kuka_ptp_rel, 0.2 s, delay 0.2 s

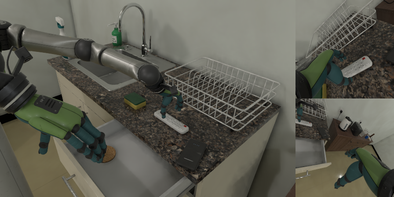R joints 97 68 -75 111 77 -79 38, 536 -310 409, 0 0 -100, 100 9 0, 96, tips 15 -12 123, 21 106 124, 4 106 125, -13 107 122, -28 104 102. L joints 79 7 -80 46 39 -84 86, 752 126 201, 1 -1 -100, -70 -71 0, 67, tips 15 -6 124, 24 -88 125, 6 -88 125, -10 -40 66, -21 -39 60. Camera 715 -627 738, -7 84 -53, 100 8 0

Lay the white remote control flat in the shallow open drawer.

R: PTP_REL {A1 -0.01, A2 -0.01, A3 -0.01, A4 -0.05, A5 0.00, A6 0.02, A7 -0.03}
L: PTP_REL {A1 -1.18, A2 -0.83, A3 -0.11, A4 -1.96, A5 -0.71, A6 1.72, A7 0.06}
L: GRIP(67.4)
